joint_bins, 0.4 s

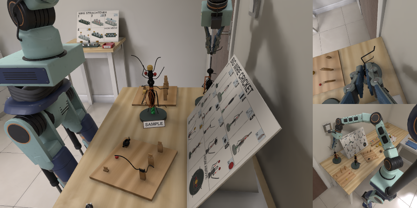R joints 26 55 49 75 -14 58 104, 637 137 252, 2 46 -89, 100 -4 1, 8. Torso joints 427. Base. Camera 532 -727 489, -12 86 -49, 99 12 -5

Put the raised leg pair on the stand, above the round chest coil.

127 130 126 129 127 125 127 0 128 128 128 128
